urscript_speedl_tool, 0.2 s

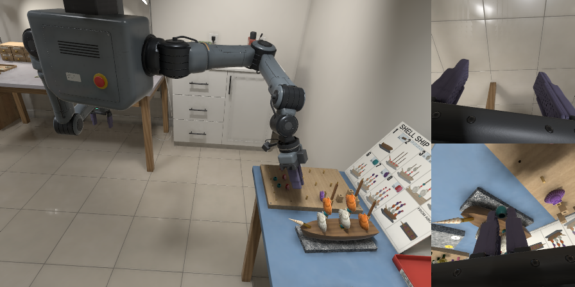R 302 532 667, 35 91 -23, 55 0 84, 14. L -621 720 1369, 0 100 0, -97 0 25, 94. Base. Camera 1430, 3 51 86, 100 -6 0

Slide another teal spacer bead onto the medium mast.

speedl(in_tool([-0.186, -0.069, -0.100, 0.17, 0.00, 0.36]), a=5) # right
rq_move(254) # right
speedl(in_tool([0.000, 0.000, 0.000, 0.00, 0.00, 0.00]), a=5) # left
rq_move(0) # left
set_base([0.000, 0.000, 0.00])
